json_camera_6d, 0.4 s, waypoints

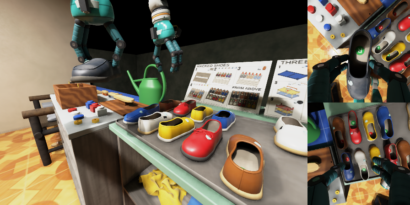R 50 -130 419, 16 92 37, 58 21 -79, 64, tips 0 -41 145, 12 40 146, -12 40 146. L -138 -109 301, 0 89 46, 100 0 1, 47, tips 0 33 145, 12 -30 146, -12 -32 147. Base. Head 0 15. Camera 202, 0 -97 -26
{"right": {"position": [0.050, -0.130, 0.419], "rotation": [0.797, -0.343, 0.498, 0.582, 0.212, -0.785], "gripper": 0.064, "thumb": [0.000, -0.041, 0.145], "index": [0.012, 0.040, 0.146], "middle": [-0.012, 0.040, 0.146]}, "left": {"position": [-0.138, -0.109, 0.301], "rotation": [-0.014, -0.461, 0.887, 1.000, -0.002, 0.014], "gripper": 0.047, "thumb": [0.000, 0.033, 0.145], "index": [0.012, -0.030, 0.146], "middle": [-0.012, -0.032, 0.147]}, "base": [0.000, 0.000, 0.000], "head": [0.000, 0.263]}

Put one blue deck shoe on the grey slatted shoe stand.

{"right": {"position": [0.051, -0.131, 0.418], "rotation": [0.797, -0.342, 0.497, 0.582, 0.215, -0.784], "gripper": 0.064, "thumb": [0.000, -0.041, 0.145], "index": [0.012, 0.040, 0.146], "middle": [-0.012, 0.040, 0.146]}, "left": {"position": [-0.138, -0.110, 0.300], "rotation": [-0.013, -0.460, 0.888, 1.000, -0.001, 0.015], "gripper": 0.032, "thumb": [0.000, 0.008, 0.138], "index": [0.012, -0.011, 0.141], "middle": [-0.012, -0.010, 0.140]}, "base": [0.022, 0.031, 0.081], "head": [0.000, 0.263]}
